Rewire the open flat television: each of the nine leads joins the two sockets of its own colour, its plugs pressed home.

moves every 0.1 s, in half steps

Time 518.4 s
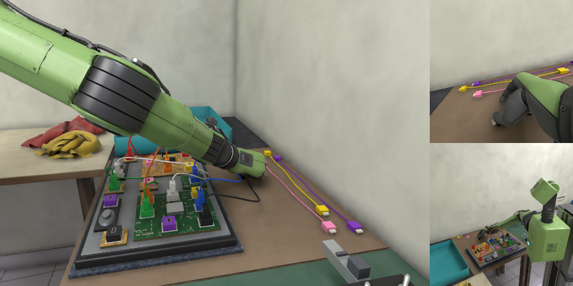C518 R522584436505569572600503490014t517527624i515569626m506543574r490540566e467516347

R486508498t497498501
R488512498t495497501
R490516498
R492516499
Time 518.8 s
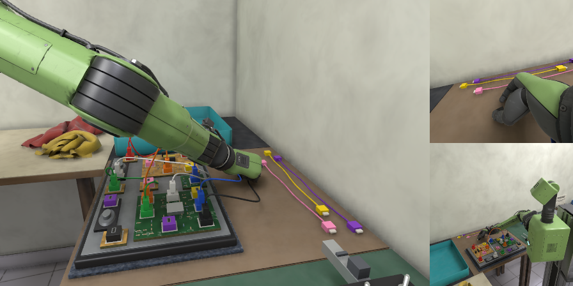C518 R520585436505569572599503490011t520529624i515569626m506543574r490540566e466516346

Rt494502501i500491500
Rt494501501i501489500
R500510500498500500500t493501501i500494500
Rt493502500i500495499
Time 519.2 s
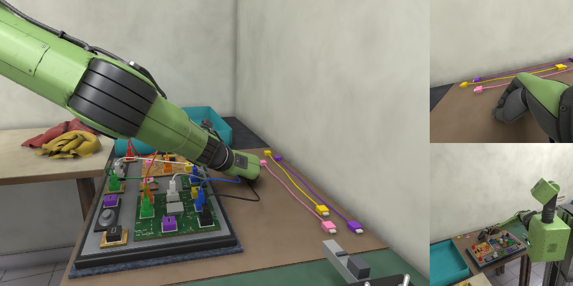C518 R519586436504569572599504491004t522533624i516560626m506543574r490540566e466517346

Rt494503500i500498500
Rt494501499i501496499
Rt495508497i502489496m500500498r500500498
Rt495516494i503482493m500500497r500500497
Rt496518494i503481492m500500497
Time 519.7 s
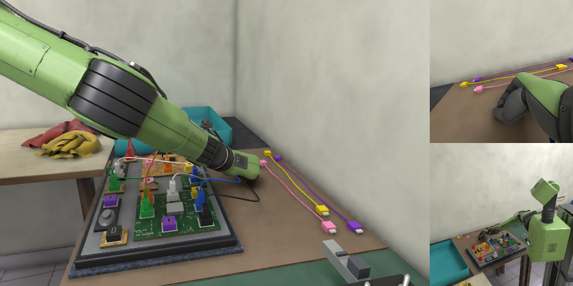C518 R519586436504569572600504491001t522534623i516558625m506544573r490540564e466517346

Ri503482493m500500497r500500497
Rm500500497r500500497
Rt494509497m500500497
Rm500500497r500500497
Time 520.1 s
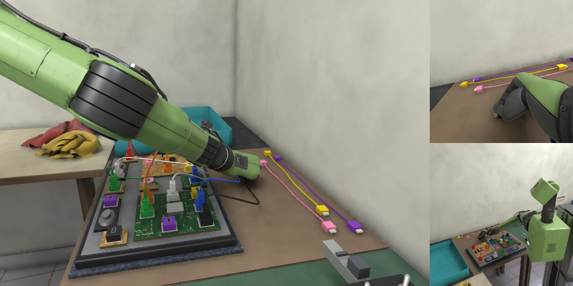C518 R519586437504569572600503491000t523542622i517552624m506544569r490540561e466517346

hold
Rm500500497r500501497
hold
R500502498i502488495m500500497r500501498
R500494500500500500500
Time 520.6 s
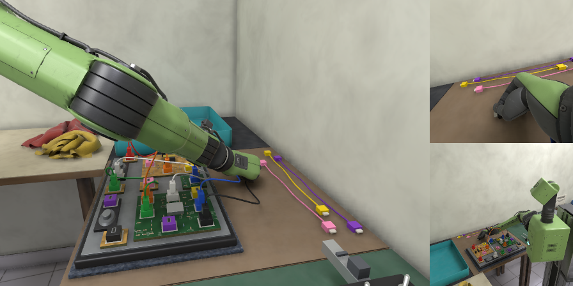C518 R519586437504569572599503491000t523542622i517551623m506544565r490541557e466517346

R500488502500498500500t493505498i501492497
R498484500500496502500t494496501i500502500m500500502r500499504
R499480496495488503500t494486502i499513501m500500508r500499505
R500484490491476506500t494484503i498516502m500500506r500499506
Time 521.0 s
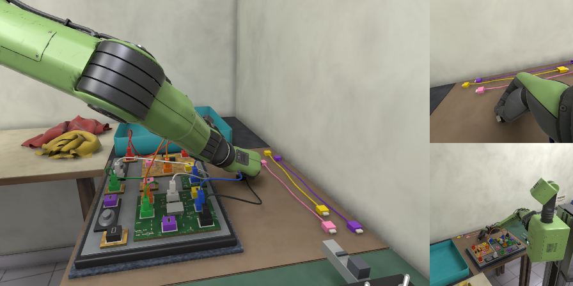C518 R519583436500570571600505495000t518538623i517554624m506544567r490541560e469509347

R501490492490470508500t497487502i498514502r500499506
R503498494497472506500m500500502
R503502496503476505500m500500502r500500503
R501500496506476503500m500500502
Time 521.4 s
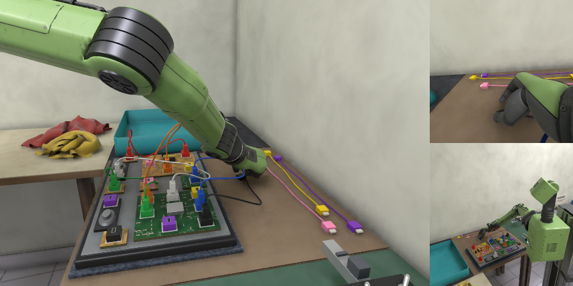C518 R519582435485572567599509513015t515526625i515568626m506544571r490540565e472502349

R501498494508476501500m500500502
R499498492508476501500
R497498491508478499500
R497500491507482497500m500500501
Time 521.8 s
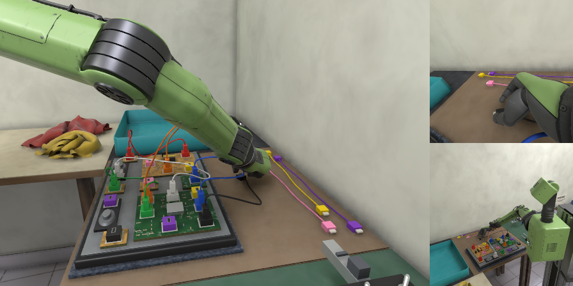C518 R518582433470568567594509533016t515525625i515569626m507544574r490540566e470506348

R499500494505488497500
hold
hold
hold
hold
